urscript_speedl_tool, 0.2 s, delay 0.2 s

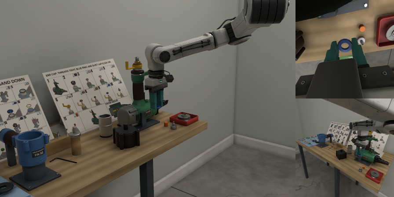R 25 441 1415, 0 100 0, 66 0 75, 31. Camera 555, -1 28 96, 100 3 0

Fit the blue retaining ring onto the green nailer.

speedl(in_tool([0.034, -0.001, -0.241, 0.00, 0.00, 0.00]), a=5)
rq_move(255)
